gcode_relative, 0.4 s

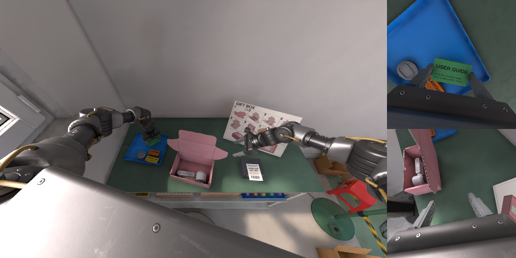R 566 -104 963, -3 62 -79, 100 4 0, 78. L 548 458 839, 9 11 -99, 78 -63 0, 84. Base. Camera 123 22 1625, 60 18 -78, 29 -96 0

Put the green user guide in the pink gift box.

T1 G91 G1 X0.2 Y0.4 Z-0.1
T2 G91 G1 X-43.4 Y-22.5 Z44.3 A-0.4 B-0.2 C-15.1 S75.3
